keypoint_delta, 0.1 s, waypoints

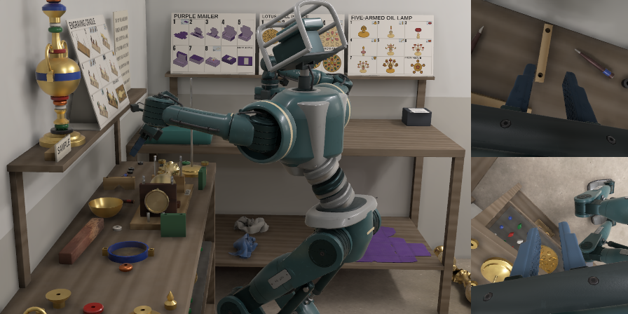R 134 468 2357, 2 100 -1, 85 -2 -52, 23. L -346 536 2108, -57 82 -5, -7 1 100, 34. Base. Camera 1420, 0 25 97, 100 -1 0

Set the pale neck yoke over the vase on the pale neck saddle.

R499500501501501499501501500 L499519499502502501501501501 B500500499
